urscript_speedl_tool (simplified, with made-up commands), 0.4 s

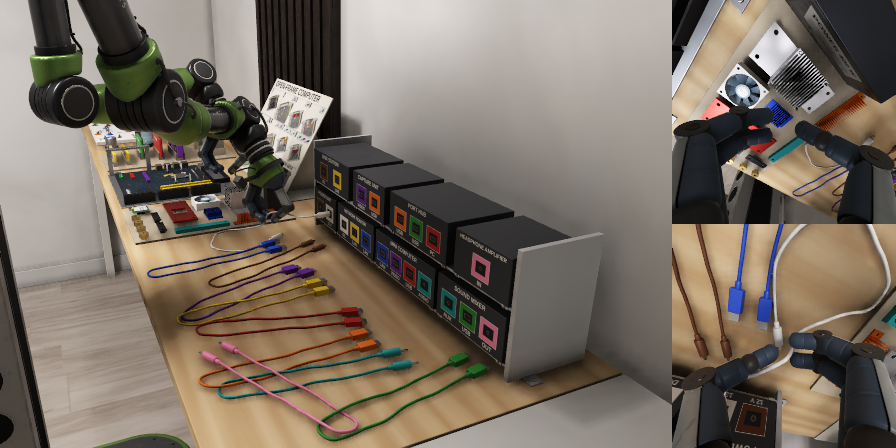R -147 481 1272, 3 100 4, -80 0 59, 10, tips 0 -14 129, 12 13 131, -12 13 131. L -275 423 1456, -2 100 -5, 90 0 -43, 21, tips 0 20 130, 12 -18 131, -12 -18 131. Base. Camera 1305, 0 36 93, 100 0 0

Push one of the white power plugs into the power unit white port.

right: speedl(in_tool([0.000, 0.000, -0.037, 0.00, 0.00, 0.00]), a=5)
right: rq_move(207)
right: set_thumb([0.000, -0.004, -0.003])
right: set_index([0.000, 0.006, -0.002])
right: set_middle([0.000, 0.003, -0.001])
left: speedl(in_tool([-0.001, 0.000, -0.001, 0.00, 0.00, 0.00]), a=5)
left: rq_move(212)
left: set_thumb([0.000, 0.000, 0.000])
left: set_index([0.000, 0.000, 0.000])
left: set_middle([0.000, 0.000, 0.000])
set_base([0.000, 0.000, 0.000])
